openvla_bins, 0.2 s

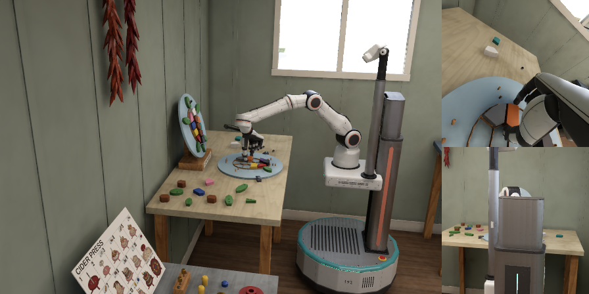R 165 54 2700, 0 94 35, 47 -31 83, 37, tips 21 27 177, 22 108 178, 9 63 89, -14 60 80, -31 60 72. Base. Camera 1032, 1 -94 -35

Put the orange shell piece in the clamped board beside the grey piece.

128 126 128 128 128 128 87 128 122 128 128 133 128 128 128 132 128 128 131 127 127 130 128 128 128
